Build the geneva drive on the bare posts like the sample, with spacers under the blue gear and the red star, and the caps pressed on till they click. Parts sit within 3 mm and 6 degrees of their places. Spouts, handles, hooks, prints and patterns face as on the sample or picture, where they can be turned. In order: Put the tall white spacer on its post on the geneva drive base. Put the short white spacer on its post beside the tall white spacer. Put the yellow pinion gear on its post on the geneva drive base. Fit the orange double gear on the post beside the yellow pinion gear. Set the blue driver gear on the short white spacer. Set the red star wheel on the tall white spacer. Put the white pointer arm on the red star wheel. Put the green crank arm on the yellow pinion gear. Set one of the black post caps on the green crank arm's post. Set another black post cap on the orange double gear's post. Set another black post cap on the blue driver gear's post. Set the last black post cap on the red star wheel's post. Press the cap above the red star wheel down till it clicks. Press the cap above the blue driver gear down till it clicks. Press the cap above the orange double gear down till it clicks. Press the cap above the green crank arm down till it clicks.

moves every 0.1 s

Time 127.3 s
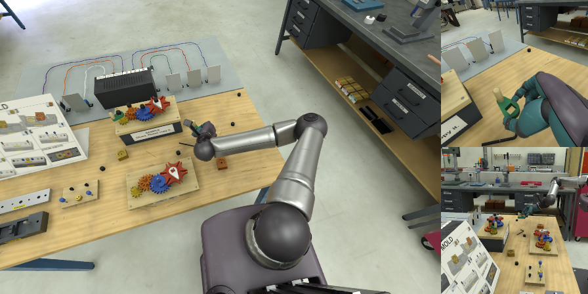C558 R473681384444571542560500580017t515524624i515568625m506545563r490543556l478542551e573626346

R476499475500475500500
R476500475500475500500
R476500475500475500500
R476499475500475500500e507491497
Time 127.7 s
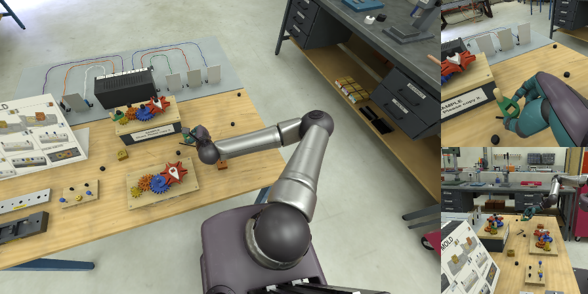C558 R465681375434571525535500594017t515524624i515568625m506545563r490543556l478542551e575622345

R475499475500475500500e505489499
R475499475500475500500e501489500
R475499475500475501500
R475499475500475501500
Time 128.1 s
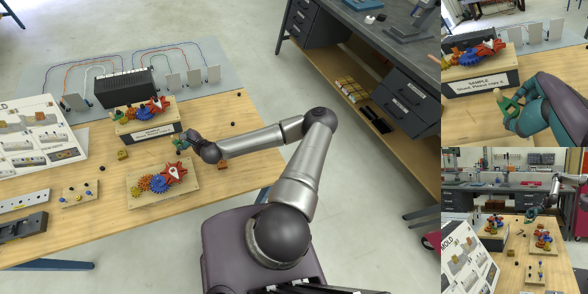C558 R456680367430571505506500600017t515524624i515568625m506545563r490543556l478542551e576618345

R475499475500475500500
R474499475500475500500
R474499475500475500500
R474499475500475500500
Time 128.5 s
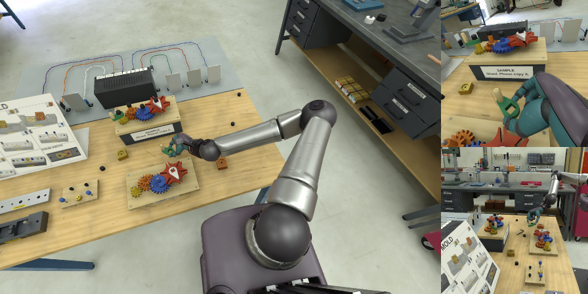C558 R447680358431571484477500597017t515524624i515568625m506545563r490543556l478542551e572612347

R474499475500475500500
R473499475500475500500
R473499475500475500500
R473499475500475500500
